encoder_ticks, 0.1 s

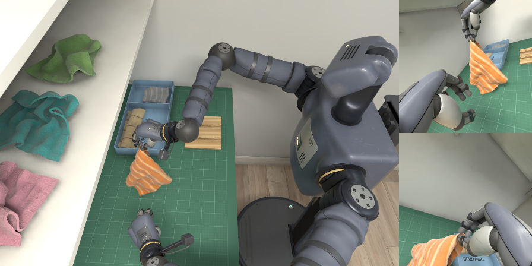R joints 103 12 -104 90 43 -87 106, 656 -26 1048, 37 -8 -92, 86 -35 37, 0, tips 17 42 123, 23 56 125, 7 54 125, -10 43 56, -22 42 51. L joints 105 55 -128 85 -4 36 104, 590 212 966, 2 -46 -89, -59 71 -38, 24, tips 14 -27 124, 24 -66 125, 7 -66 125, -10 -40 66, -22 -40 59. Torso joints 680. Base. Camera 425 547 1840, 3 -63 -78, -100 -5 0
3214,2190,859,3074,2541,1058,3252,0,17,42,123,23,56,125,7,54,125,-10,43,56,-22,42,51,3242,2670,591,3015,2004,2455,3234,24,14,-27,124,24,-66,125,7,-66,125,-10,-40,66,-22,-40,59,680,0,0,2048

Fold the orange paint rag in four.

3214,2190,859,3074,2541,1058,3252,0,16,50,120,22,51,123,6,49,123,-10,43,56,-21,42,51,3242,2670,591,3015,2004,2455,3234,24,15,-28,124,24,-67,125,7,-66,125,-10,-40,66,-21,-40,58,680,0,0,2048
